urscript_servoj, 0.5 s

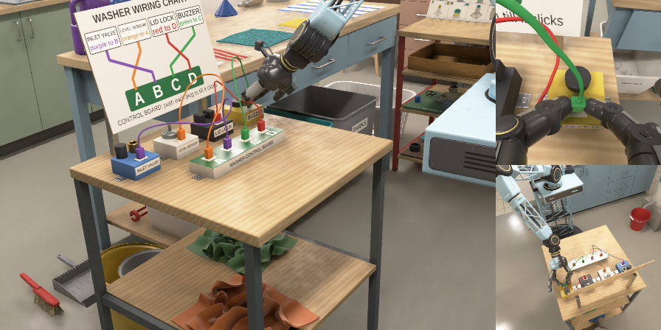R joints 52 57 42 112 21 -28 31, 829 -224 72, 74 -9 -67, -8 -100 4, 11, tips 0 -19 175, 30 95 176, 0 16 178, -30 95 176. Torso joints 568. Base. Camera -129 1140 619, 53 -74 -41, -82 -57 -5
servoj([0.9133, 0.9866, 0.7305, 1.9612, 0.3633, -0.4847, 0.5451])
rq_move(236)
set_thumb([0.000, -0.019, 0.175])
set_index([0.030, 0.095, 0.176])
set_middle([0.000, 0.016, 0.178])
set_ring([-0.030, 0.095, 0.176])
set_torso([0.568])
set_base([0.000, 0.000, 0.0000])

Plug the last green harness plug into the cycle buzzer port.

servoj([0.9079, 1.0079, 0.7260, 1.9512, 0.3541, -0.4926, 0.5444])
rq_move(255)
set_thumb([0.000, 0.004, 0.164])
set_middle([0.000, -0.020, 0.158])
